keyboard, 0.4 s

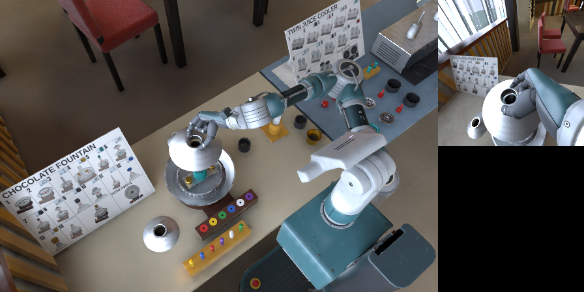R -101 902 559, -57 71 -42, -59 1 81, 30, tips 14 15 124, 14 75 125, 7 45 63, -10 43 56, -22 41 51. Base. Camera 1222, -3 86 51, 100 3 0

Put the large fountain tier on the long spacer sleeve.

> f15 w1 x15
